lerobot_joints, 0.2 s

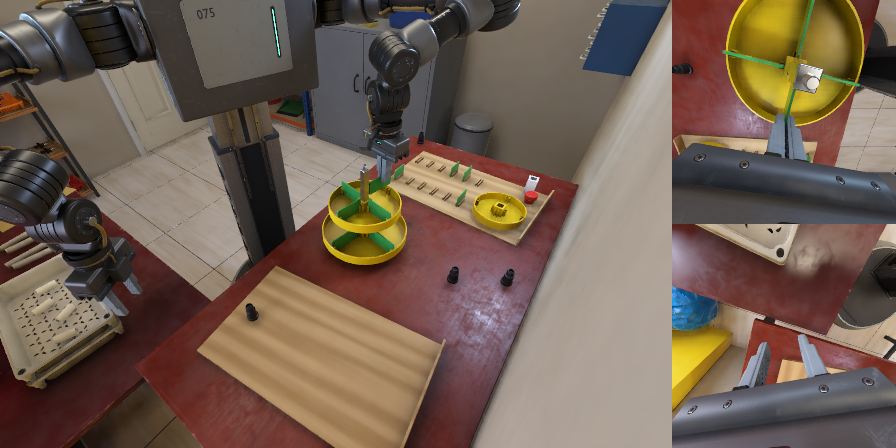R joints 93 63 -118 121 -66 -12 -89, 384 -405 140, 0 0 -100, -81 59 0, 40. L joints 96 32 -115 134 -71 -11 109, 369 220 183, 0 0 -100, -99 -16 0, 2. Torso joints 792. Base. Camera 938 -217 679, -65 34 -68, 50 87 -5
{"right_j1.pos": 92.5, "right_j2.pos": 62.8, "right_j3.pos": -118.5, "right_j4.pos": 121.2, "right_j5.pos": -66.4, "right_j6.pos": -12.4, "right_j7.pos": -88.5, "right_grip.pos": 36, "left_j1.pos": 96.0, "left_j2.pos": 31.7, "left_j3.pos": -115.0, "left_j4.pos": 134.4, "left_j5.pos": -70.8, "left_j6.pos": -11.0, "left_j7.pos": 108.8, "left_grip.pos": 2, "t1.pos": 791.9, "forward.pos": 0.0, "left.pos": 0.0, "turn_left.pos": 0.0}

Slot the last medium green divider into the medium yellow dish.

{"right_j1.pos": 92.6, "right_j2.pos": 62.8, "right_j3.pos": -118.5, "right_j4.pos": 121.3, "right_j5.pos": -66.5, "right_j6.pos": -12.4, "right_j7.pos": -88.5, "right_grip.pos": 36, "left_j1.pos": 95.1, "left_j2.pos": 32.2, "left_j3.pos": -115.1, "left_j4.pos": 134.4, "left_j5.pos": -70.4, "left_j6.pos": -12.3, "left_j7.pos": 108.2, "left_grip.pos": 0, "t1.pos": 791.8, "forward.pos": -0.1, "left.pos": 0.1, "turn_left.pos": 0.0}
